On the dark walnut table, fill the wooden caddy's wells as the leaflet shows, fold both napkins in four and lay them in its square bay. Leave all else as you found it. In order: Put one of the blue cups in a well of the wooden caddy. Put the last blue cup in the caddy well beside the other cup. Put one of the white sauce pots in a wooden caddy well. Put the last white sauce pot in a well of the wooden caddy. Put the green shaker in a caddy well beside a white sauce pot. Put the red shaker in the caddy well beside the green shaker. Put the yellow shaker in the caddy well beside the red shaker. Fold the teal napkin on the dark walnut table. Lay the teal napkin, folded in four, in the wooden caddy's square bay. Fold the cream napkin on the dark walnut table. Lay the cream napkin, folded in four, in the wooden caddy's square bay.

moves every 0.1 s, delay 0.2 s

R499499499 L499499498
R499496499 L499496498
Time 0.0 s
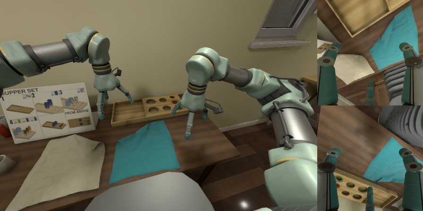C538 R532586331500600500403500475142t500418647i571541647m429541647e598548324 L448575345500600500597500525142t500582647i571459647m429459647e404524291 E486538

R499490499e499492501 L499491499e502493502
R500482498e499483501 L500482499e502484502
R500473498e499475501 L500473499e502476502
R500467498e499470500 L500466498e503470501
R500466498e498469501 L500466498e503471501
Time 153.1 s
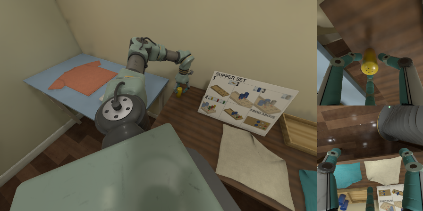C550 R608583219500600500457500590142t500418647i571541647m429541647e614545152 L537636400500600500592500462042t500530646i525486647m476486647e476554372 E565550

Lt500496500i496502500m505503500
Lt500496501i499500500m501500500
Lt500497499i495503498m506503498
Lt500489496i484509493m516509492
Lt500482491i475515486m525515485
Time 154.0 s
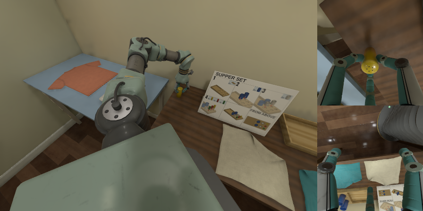C550 R608583219500600500457500590142t500418647i571541647m429541647e614545152 L537636400500600500592500462031t500524646i522488646m481489646e476554371 E565550

L499484499
L499478499
L499476499
L500478498
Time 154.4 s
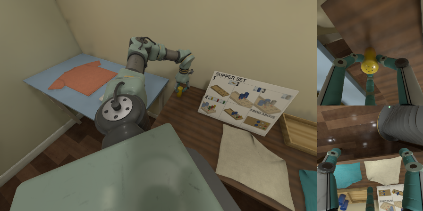C550 R608583219500600500457500590142t500418647i571541647m429541647e614545152 L537633400500600500592500462031t500524646i522488646m481489646e475552371 E565550

L500485498
hold
hold
L499497499
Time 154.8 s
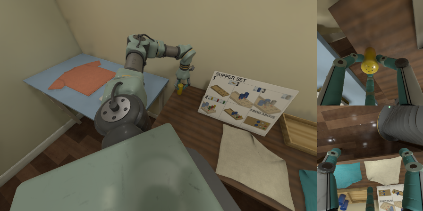C550 R608583219500600500457500590142t500418647i571541647m429541647e614545152 L537627400500600500592500462031t500524646i522488646m481489646e474551371 E565550

hold
hold
L499493494
L500488487e500494500
L501477475500501500500e494490499
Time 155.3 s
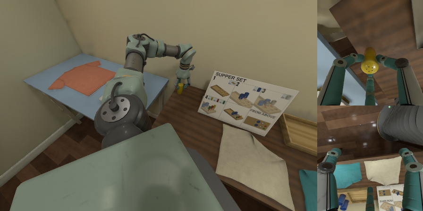C550 R608583219500600500457500590142t500418647i571541647m429541647e614545152 L537627400500600500592500462031t500524646i522488646m481489646e474551371 E565550

L501468465500502500500
L500460457500503500500
L500456452
L500456452500502500500
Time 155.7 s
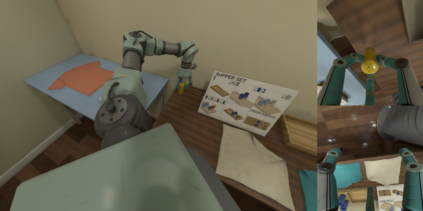C550 R608583219500600500457500590142t500418647i571541647m429541647e614545152 L538618390500600500592500460031t500524646i522488646m481489646e470547371 E565550

L501458455500502501500
L501466463500502501500m526514484
L501475473
L500486484
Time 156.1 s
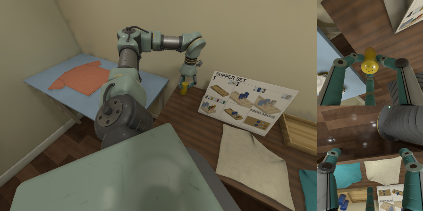C550 R608583219500600500457500590142t500418647i571541647m429541647e614545152 L538605376500600500591500458031t500524646i522488646m481489646e468544370 E565550

hold
L499496497
hold
hold
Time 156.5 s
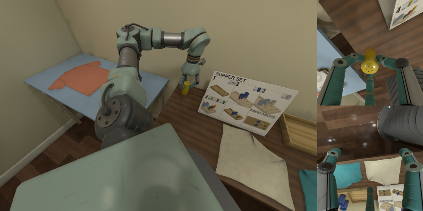C550 R608583219500600500457500590142t500418647i571541647m429541647e614545152 L538602372500600500590501457031t500524646i522488646m481489646e468543370 E565550

hold
B501498499
B506494498
B513487496
B519479493
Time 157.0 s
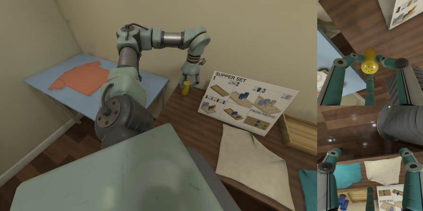C551 R608583219500600500457500590142t500418647i571541647m429541647e615545152 L539602372500600500590500457031t500524646i522488646m481489646e469543370 E565550

B525472491
B531466489
B536461487
B539457485
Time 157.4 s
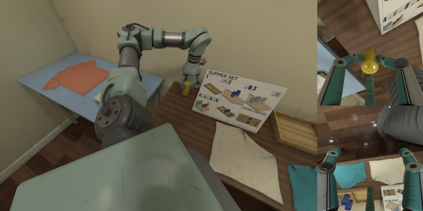C551 R609583219500600500457500590142t500418647i571541647m429541647e614545151 L540602372500600500590500457031t500524646i522488646m481489646e470543370 E565550

B542453484
B544451484
B545449483
B546449483
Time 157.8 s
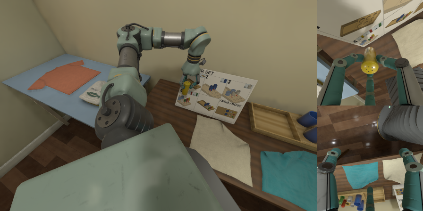C551 R608583219500600500457500590142t500418647i571541647m429541647e614545152 L539602372500600500590500457031t500524646i522488646m481489646e469543370 E565550

B546449483
B544451484
B541454484
B538458486
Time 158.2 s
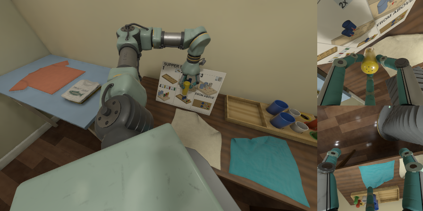C550 R608583219500600500457500590142t500418647i571541647m429541647e616545150 L538602372499600500590501457031t500524646i522488646m481489646e472543369 E565550

B534462487
B529468489
B524474491
B518481494
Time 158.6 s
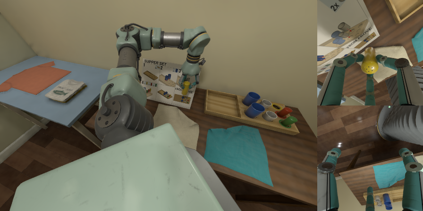C550 R607583219500600500457500590142t500418647i571541647m429541647e614545151 L538602372499600500590501457031t500524646i522488646m481489646e469543370 E565550

Li473514484m526513484 B511488496
B505495498
B504497499
B509494498
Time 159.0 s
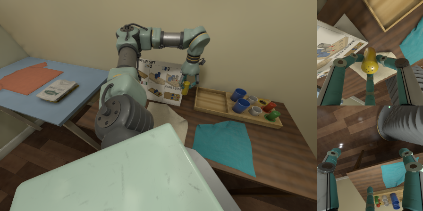C550 R607584219499600500457500590142t500418647i571541647m429541647e612545153 L537602372499600500590501457031t500524646i522488646m481489646e466543371 E565550

B517488495
B524483493
B531478491
B537474489
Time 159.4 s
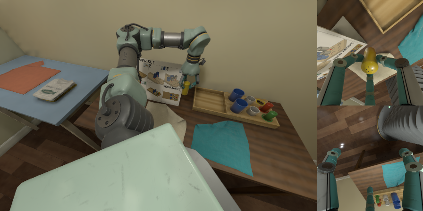C551 R609582219500600500457500590142t500418647i571541647m429541647e618545151 L540602372500600500590500457031t500524646i522487646m481488646e474543369 E565550

B542470487
B546467486
B550465485
B552463484
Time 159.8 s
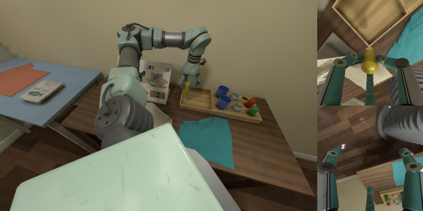C550 R608583219500600500457500590142t500418647i571541647m429541647e617545151 L539602372499600500590501457031t500524646i522487646m481488646e473543370 E565550

B553462484
B554462484
B553462484
B552463484
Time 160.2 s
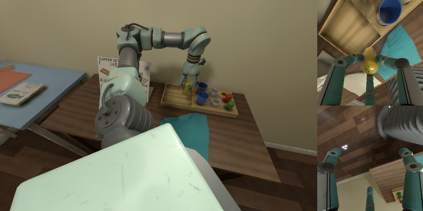C550 R608583219500600500457500590142t500418647i571541647m429541647e617545151 L539602372499600500590501457031t500524646i522487646m481488646e473543370 E565550

B549465485
B545468486
B541471488
B536475489
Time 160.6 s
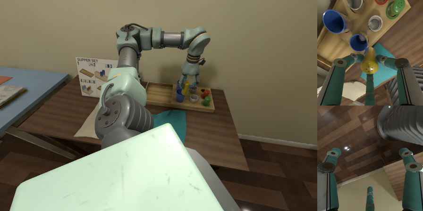C550 R607583219500600500457500590142t500418647i571541647m429541647e615545151 L538602372499600500590501457031t500524646i522487646m481488646e470543370 E565550

B530479491
B523483493
B516488495
B509494497
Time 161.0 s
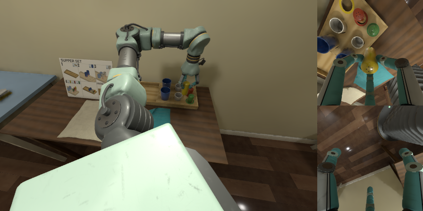C550 R607583219499600500457500590142t500418647i571541647m429541647e613545152 L538602372499600500590501457031t500524646i522487646m481488646e468543370 E565550

hold
hold
hold
hold
